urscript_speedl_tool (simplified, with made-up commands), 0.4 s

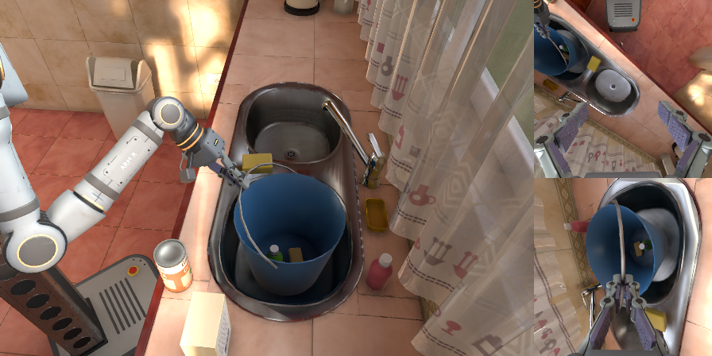R -59 634 561, 62 78 -11, -76 63 17, 5. L -128 285 945, -1 100 0, -60 0 80, 106. Camera 1708, 0 74 67, 100 0 0

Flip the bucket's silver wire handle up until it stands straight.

right: speedl(in_tool([-0.002, -0.145, 0.009, -0.13, 0.01, -0.03]), a=5)
right: rq_move(255)
left: speedl(in_tool([-0.002, -0.001, 0.000, 0.00, 0.00, 0.00]), a=5)
left: rq_move(0)
